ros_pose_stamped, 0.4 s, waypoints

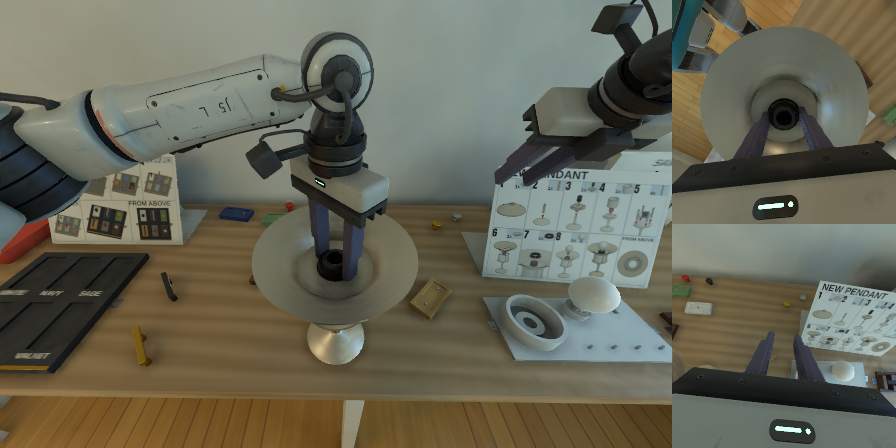R 532 -311 343, 57 -5 -82, -10 -100 0, 36. L 422 0 250, 1 0 -100, 72 69 0, 53. Base. Head 0 39. Camera 155 0 542, 78 0 -63, 0 -100 0
right_pose: {position: {x: 0.5318, y: -0.3109, z: 0.3432}, orientation: {x: 0.953, y: -0.047, z: 0.300, w: 0.012}}
right_gripper: {position: 0.0361}
left_pose: {position: {x: 0.4224, y: 0.0004, z: 0.2504}, orientation: {x: 0.393, y: 0.919, z: 0.001, w: 0.004}}
left_gripper: {position: 0.0532}
base: {forward: 0.0000, left: 0.0000, turn_left: 0.000}
head: {pan: 0.000, tilt: 0.681}

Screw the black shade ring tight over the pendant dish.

right_pose: {position: {x: 0.5310, y: -0.3198, z: 0.3371}, orientation: {x: 0.956, y: -0.057, z: 0.289, w: 0.009}}
left_pose: {position: {x: 0.4224, y: 0.0014, z: 0.2454}, orientation: {x: 0.416, y: 0.910, z: 0.000, w: 0.004}}
left_gripper: {position: 0.0433}
base: {forward: 0.0001, left: 0.0001, turn_left: 0.000}
